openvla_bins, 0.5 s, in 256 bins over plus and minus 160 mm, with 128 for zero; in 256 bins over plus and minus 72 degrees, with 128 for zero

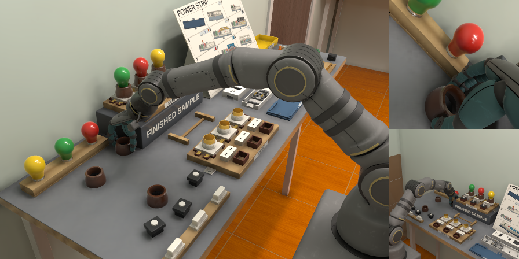R -185 40 966, 0 84 54, -85 -29 44, 41, tips 13 12 105, 20 66 105, 5 66 105. Base. Camera 578, 0 -84 -54

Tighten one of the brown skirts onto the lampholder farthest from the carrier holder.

128 107 115 128 128 128 82 128 129 128 128 125 128 128 126 128 128 128 128
